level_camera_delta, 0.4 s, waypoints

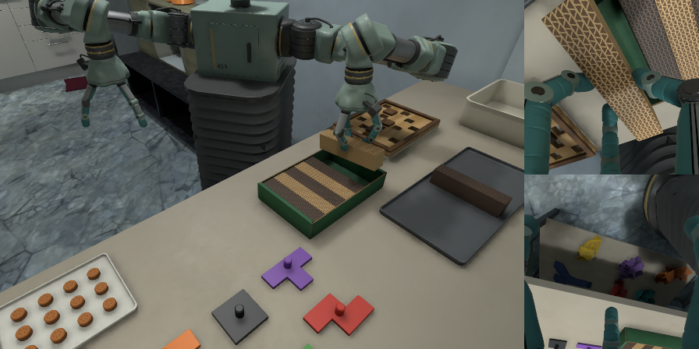R -368 392 761, 0 100 0, 87 0 49, 142, tips 0 -82 146, 71 41 146, -71 41 147. L 220 429 685, 7 99 -8, -77 0 -64, 39, tips 0 31 147, 20 -15 145, -21 -15 145. Base. Camera 1364, 0 61 79, 100 1 0

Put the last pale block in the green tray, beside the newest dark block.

R499500500t500500500i500500500m500500500 L499517497500500500485t500489497i497509498m503507498 B500500500
